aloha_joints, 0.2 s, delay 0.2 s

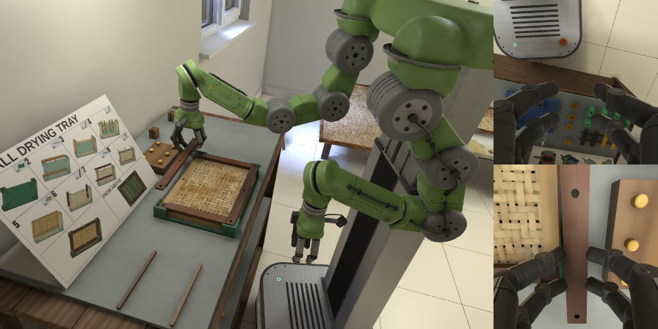R joints -6 5 54 59 108 161 127, 548 -148 79, 3 0 -100, 98 -22 3, 17, tips 19 -16 146, 18 17 146, -18 17 145, -18 -16 146. L joints -4 -50 18 143 123 143 33, 193 191 -10, 0 0 -100, 7 100 0, 35, tips 19 25 146, 18 -25 147, -18 -25 147, -18 25 147. Torso joints 671. Base. Camera 410 785 665, -6 -83 -56, -100 0 10
[-0.065, -0.870, 0.311, 2.493, 2.154, 2.503, 0.576, 0.28, 0.019, 0.025, 0.146, 0.018, -0.025, 0.147, -0.018, -0.025, 0.147, -0.018, 0.025, 0.147, -0.108, 0.092, 0.949, 1.032, 1.892, 2.804, 2.221, 0.14, 0.019, -0.016, 0.146, 0.018, 0.017, 0.146, -0.018, 0.017, 0.145, -0.018, -0.016, 0.146, 0.671, 0.000, 0.000, 0.000]

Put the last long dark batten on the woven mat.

[-0.064, -0.848, 0.277, 2.512, 2.144, 2.517, 0.564, 0.28, 0.019, 0.025, 0.146, 0.018, -0.025, 0.147, -0.018, -0.026, 0.147, -0.018, 0.025, 0.146, -0.220, -0.004, 1.081, 0.939, 1.984, 2.698, 2.466, 0.02, 0.019, 0.009, 0.134, 0.018, -0.016, 0.127, -0.018, -0.017, 0.127, -0.018, 0.017, 0.127, 0.671, 0.000, 0.000, 0.000]
